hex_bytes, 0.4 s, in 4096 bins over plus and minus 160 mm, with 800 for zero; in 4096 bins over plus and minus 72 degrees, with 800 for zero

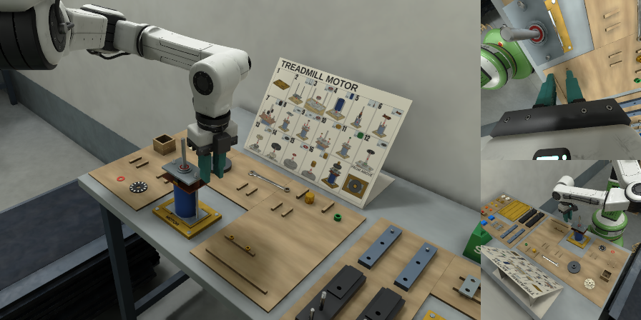R -45 523 745, -2 100 2, 82 1 57, 23. Base. Camera 686, 2 55 84, 100 -3 0

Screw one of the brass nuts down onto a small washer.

5818CAC107F17DB98EC8C800800800
